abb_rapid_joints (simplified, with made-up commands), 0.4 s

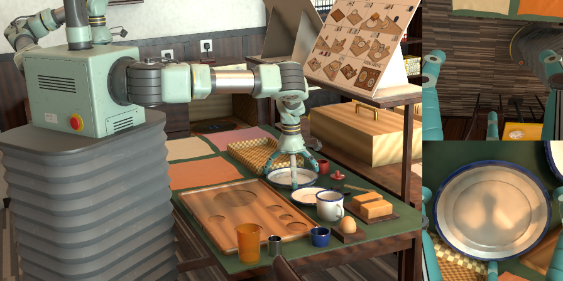R joints 86 41 -115 76 -107 73 40, 554 -318 17, 0 0 -100, -90 43 0, 142, tips 0 -96 138, 82 48 138, -82 48 138. L joints 113 64 -85 113 -124 141 -92, 393 344 360, 0 0 -100, 0 -100 0, 142, tips 0 82 147, 71 -41 147, -71 -41 147. Torso joints 376. Base. Camera -961 -1205 702, 75 60 -30, 61 -79 -6
T_ROB_R: MoveAbsJ [85.7,40.9,-115.4,76.1,-106.6,72.9,40.0], v10, fine, tool0;
T_ROB_R: g_MoveTo 142.1;
T_ROB_R: Set_thumb [0.0,-95.6,138.3];
T_ROB_R: Set_index [82.5,47.7,138.5];
T_ROB_R: Set_middle [-82.5,47.9,138.4];
T_ROB_L: MoveAbsJ [113.1,64.4,-84.7,113.3,-124.3,141.0,-91.7], v10, fine, tool0;
T_ROB_L: g_MoveTo 142.1;
T_ROB_L: Set_thumb [0.0,82.0,146.6];
T_ROB_L: Set_index [71.1,-41.1,146.5];
T_ROB_L: Set_middle [-71.1,-41.0,146.5];
Set_torso [376.2];
Set_base [0.0,0.0,0.0];

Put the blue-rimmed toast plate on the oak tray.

T_ROB_R: MoveAbsJ [85.0,40.6,-115.3,75.6,-106.7,72.2,40.2], v20, fine, tool0;
T_ROB_R: Set_thumb [0.0,-95.5,138.3];
T_ROB_R: Set_index [82.8,48.0,138.3];
T_ROB_R: Set_middle [-83.1,47.9,138.6];
Set_base [0.1,0.1,0.0];
